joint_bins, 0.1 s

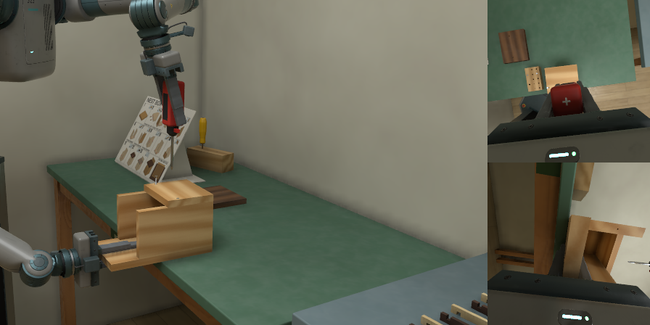R joints -19 14 -4 79 139 -45 135, 448 -196 10, 80 60 -1, 1 0 100, 18. L joints 96 -12 -99 86 85 -91 135, 535 -178 350, 22 16 -96, 61 -79 1, 42. Torso joints 880. Base. Camera 812 -1563 599, -8 97 -25, 100 9 3

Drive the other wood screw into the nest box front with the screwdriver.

128 128 128 128 128 128 128 0 130 135 127 146 128 129 139 62 128 128 128 128
